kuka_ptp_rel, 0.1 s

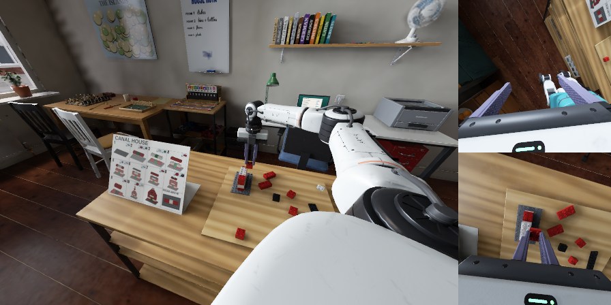R joints 95 75 -101 67 -86 85 53, 443 -592 151, 0 1 -100, -87 -49 0, 25. L joints -14 141 46 94 142 -103 38, 358 257 494, 0 0 -100, 0 -100 0, 128. Torso joints 388. Base. Head -49 33. Camera 128 -68 597, 55 -64 -55, -76 -65 0

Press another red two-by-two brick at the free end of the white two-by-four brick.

R: PTP_REL {A1 -1.46, A2 -2.79, A3 0.18, A4 -5.05, A5 0.83, A6 -0.94, A7 -1.42}
R: GRIP(0.0)
L: PTP_REL {A1 0.09, A2 -0.02, A3 0.02, A4 0.08, A5 0.03, A6 -0.02, A7 0.06}
